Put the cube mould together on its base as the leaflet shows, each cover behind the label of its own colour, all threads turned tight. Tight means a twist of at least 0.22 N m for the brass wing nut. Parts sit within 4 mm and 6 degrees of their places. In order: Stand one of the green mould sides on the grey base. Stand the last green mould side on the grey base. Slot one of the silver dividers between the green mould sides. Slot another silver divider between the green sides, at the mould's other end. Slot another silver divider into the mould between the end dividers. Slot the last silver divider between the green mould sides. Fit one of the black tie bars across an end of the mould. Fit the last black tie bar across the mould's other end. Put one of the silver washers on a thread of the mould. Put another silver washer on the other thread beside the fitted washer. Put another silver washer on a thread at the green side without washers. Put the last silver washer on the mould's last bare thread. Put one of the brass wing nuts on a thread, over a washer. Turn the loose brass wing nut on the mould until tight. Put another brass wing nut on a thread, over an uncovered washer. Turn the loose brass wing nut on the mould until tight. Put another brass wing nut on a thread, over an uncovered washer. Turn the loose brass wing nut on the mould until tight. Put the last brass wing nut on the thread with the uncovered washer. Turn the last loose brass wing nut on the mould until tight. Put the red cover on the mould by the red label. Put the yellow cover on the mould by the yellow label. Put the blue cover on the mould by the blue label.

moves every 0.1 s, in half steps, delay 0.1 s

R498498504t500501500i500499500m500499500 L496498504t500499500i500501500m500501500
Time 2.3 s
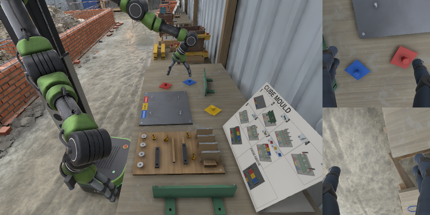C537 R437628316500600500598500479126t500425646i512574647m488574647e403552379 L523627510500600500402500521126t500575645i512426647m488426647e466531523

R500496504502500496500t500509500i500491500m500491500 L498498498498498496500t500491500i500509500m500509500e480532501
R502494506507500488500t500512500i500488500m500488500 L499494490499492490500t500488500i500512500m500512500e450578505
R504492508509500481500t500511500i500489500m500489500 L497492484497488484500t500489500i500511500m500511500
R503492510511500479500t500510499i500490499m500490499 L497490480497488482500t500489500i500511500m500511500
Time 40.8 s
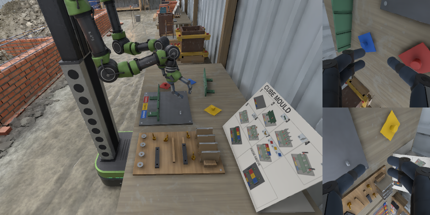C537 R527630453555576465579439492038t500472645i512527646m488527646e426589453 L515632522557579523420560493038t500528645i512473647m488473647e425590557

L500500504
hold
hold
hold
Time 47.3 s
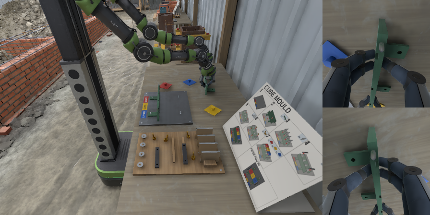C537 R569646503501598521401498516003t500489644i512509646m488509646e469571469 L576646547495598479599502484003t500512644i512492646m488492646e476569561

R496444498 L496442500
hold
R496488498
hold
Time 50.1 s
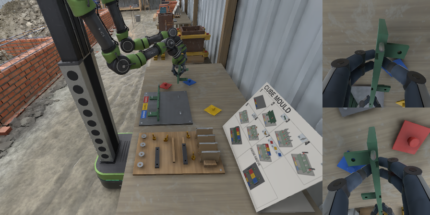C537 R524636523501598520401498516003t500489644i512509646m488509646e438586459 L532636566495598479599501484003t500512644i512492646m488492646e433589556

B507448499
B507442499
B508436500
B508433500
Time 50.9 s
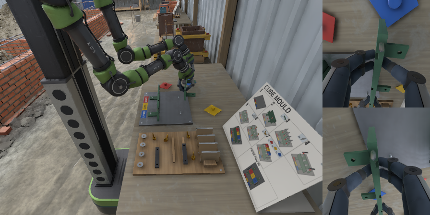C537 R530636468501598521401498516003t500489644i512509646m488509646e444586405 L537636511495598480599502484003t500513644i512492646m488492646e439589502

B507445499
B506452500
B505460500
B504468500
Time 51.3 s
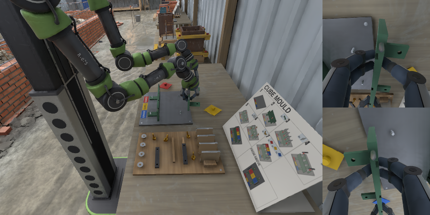C537 R532636447501598521401498516003t500489644i512509646m488509646e445586388 L539636491495598480599502484003t500513644i512492646m488492646e441589485

B503479500
B501489500
hold
hold
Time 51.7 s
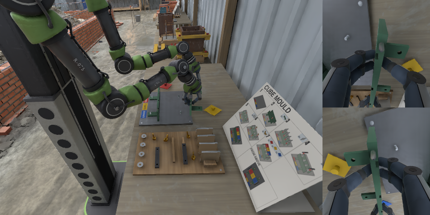C537 R533636439501598521401498516003t500489644i512509646m488509646e446586378 L540636483495598480599502484003t500513644i512492646m488492646e442589475

hold
hold
Rt500527484i500476486m500476487
hold
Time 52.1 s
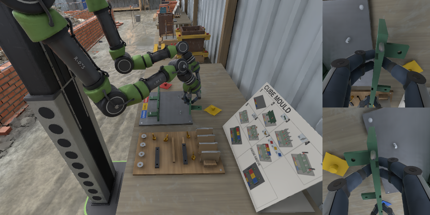C537 R533636441501598521401498516003t500489644i512509646m488509646e446586378 L540636484495598479599502484003t500513644i512492646m488492646e442589475

hold
hold
hold
R472492500500496500500 L466492502500496500500
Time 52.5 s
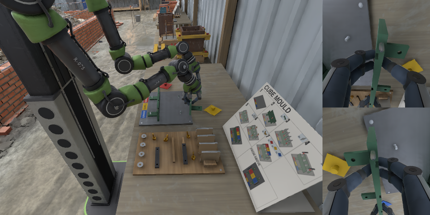C537 R533636440501598521401498516003t500488644i512509646m488509646e446586378 L540636483495598480599502484003t500513644i512492646m488492646e442589475

R446494501500492500500 L434492504500492500500
R422494501500488500500 L403494506500488500500
R414494503502486500500 L391492508500486500500
R412494505502486500500 L389494508502486500500
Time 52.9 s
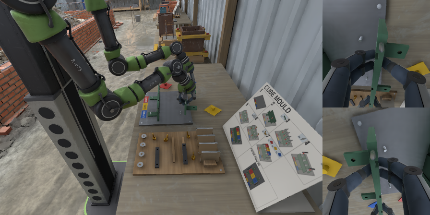C537 R522636441500598521401498510003t500488644i512509646m488509646e439588374 L526636485496598479600502490003t500513644i512492646m488492646e428590471

R417496507500486502500 L395496508502486502500
R432498506500488502500 L413498507500488502500
R450502503500490500500 L436502504500492502500
R470510500 L462510502500496500500
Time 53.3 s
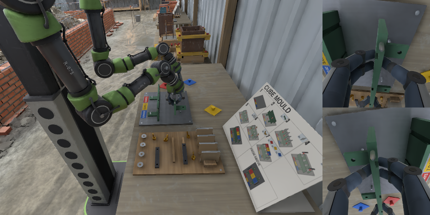C537 R510637442498598521400497503003t500488644i512509646m488509646e434589370 L511637486497598479600502497003t500513644i512492646m488492646e416590467

R484516499 L480516501500498500500
R492512498 L490512499
hold
hold
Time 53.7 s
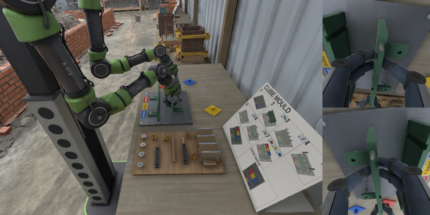C537 R507640442497598521400497502003t500488644i512509646m488509646e431590368 L508640486497598479600503499003t500513644i512492646m488492646e412589464

hold
R498502498 L498500498
R498512498502500500500 L498510498
R498520498 L498518498
R498520498 L500518498
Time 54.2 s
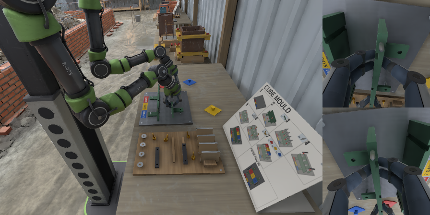C537 R507641442497598521400497501003t500488644i512509646m488509646e431590368 L508641486497598479600503499003t500513644i512492646m488492646e412589464

R498520498 L498518498
R496518498 L498516498
R496510498 L496510498
hold
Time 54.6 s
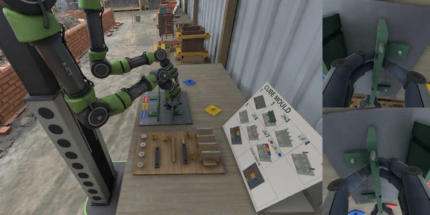C537 R507647442497598522400497501003t500488644i512509646m488509646e431590368 L508647486497598479600503499003t500513644i512492646m488492646e412589465

hold
R498502498t500521490i500481491m500482491 L498500498t500479490i500518491m500517492
R498500498t500507497i500493497m500493497 Lt500493497i500506497m500506497
R498498498t500499500i500501500m500501500 L498498498t500501500i500499500m500499500
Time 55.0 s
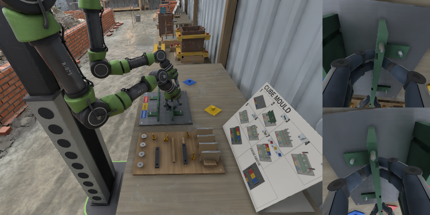C537 R507647442497598522400497501004t500488645i512509646m488509646e431589368 L508647486497598479600503499003t500513644i512492646m488492646e412589465

R498492498t500498500i500502500m500502500 L496492498t500502500i500498500m500498500
R498462500t500498500i500504500m500504500 L496464498t500503500i500497500m500497500
R498428498500502500500t500497500i500504500m500504500 L496436500t500503500i500496500m500496500
R498416494498514500500t500490500i500511500m500511500 L494424506502498500500t500513500i500485500m500485500
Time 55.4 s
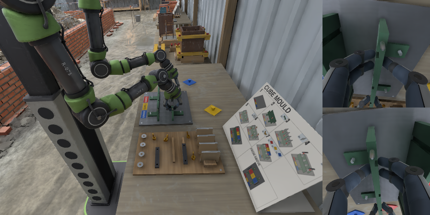C537 R507643442497598522400497502010t500485645i512512646m488512646e431589368 L508644486497598479600503499010t500516645i512490646m488489646e412589465

R503426488498528500500t500491500 L487432513502496500500t500515501i500484501m500484501
R509450481498552502500t500494500 L476444535504492500500t500511501i500486501
R516470473498570502500 L462452560506486500500t500503500
R520486469496586504500 L447462587508478500500m500497500
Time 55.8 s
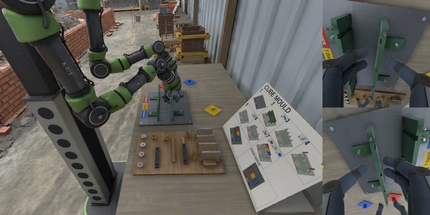C537 R509631440501598521403496523028t500476645i512521646m488521646e433589370 L505632490498598481600502502038t500530646i512474647m488474647e412589463

R522496467496592504500 L434470606510474499500t500499500
R522500465498596502500 L425476618512470501500
R520500463502596500500 L423478624514470501500
R520500463508596498500 L422480626514470503500
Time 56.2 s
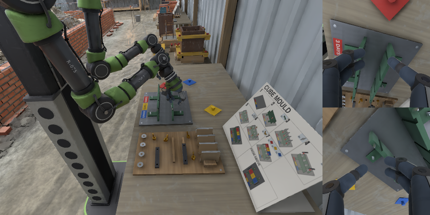C537 R513631435509598517425495566029t500476645i512522646m488522646e437588374 L496627507501599485599501516039t500529645i512473647m488473647e412588459

R522500465514596495500 L423482624514470503500
R520502465523592491500 L425480624514468503500
R520502465529590488500 L425480622514470503500
R518502465537588486500 L434484606512474505500
